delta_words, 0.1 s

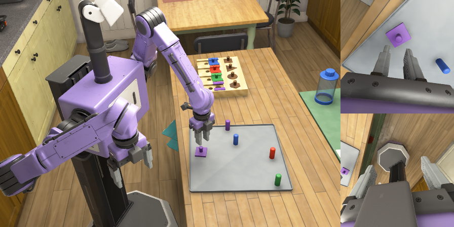R -164 742 677, 0 100 0, -77 0 -63, 94. L 55 991 1065, 0 100 0, 80 0 60, 29. Base. Camera 1082, -5 62 78, 100 8 0

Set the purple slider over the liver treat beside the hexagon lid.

R right 1 away 1 L left 6 down 40 away 9 tipaway 0
